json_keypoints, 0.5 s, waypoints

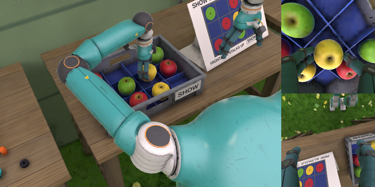R 353 -198 229, 0 0 -100, 0 100 0, 126, tips 0 -75 146, 12 74 147, -12 74 147. L 527 89 88, 8 -6 -100, 81 -57 10, 63, tips 0 42 145, 12 -38 147, -12 -38 147. Base. Camera -290 366 852, 66 -20 -72, -34 -94 -6
{"right": {"points": [352.8, -198.5, 349.2, 352.7, -271.5, 229.2, 352.8, -125.4, 229.2], "thumb": [0.0, -74.9, 145.6], "index": [11.5, 73.7, 146.7], "middle": [-11.5, 73.7, 146.7]}, "left": {"points": [518.1, 95.9, 207.0, 561.3, 65.2, 91.5, 493.4, 112.9, 83.6], "thumb": [0.0, 42.2, 145.4], "index": [11.5, -38.3, 146.6], "middle": [-11.5, -38.3, 146.6]}, "base": [0.0, 0.0, 0.000]}

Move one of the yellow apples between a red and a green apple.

{"right": {"points": [352.0, -198.4, 348.8, 352.0, -271.4, 228.8, 352.0, -125.3, 228.9], "index": [11.5, 73.6, 146.8]}, "left": {"points": [517.6, 95.5, 183.3, 555.4, 69.3, 67.3, 499.3, 108.9, 60.5], "thumb": [0.0, 28.0, 143.5], "index": [11.5, -27.8, 144.7], "middle": [-11.5, -27.8, 144.7]}, "base": [0.4, -0.2, 0.000]}
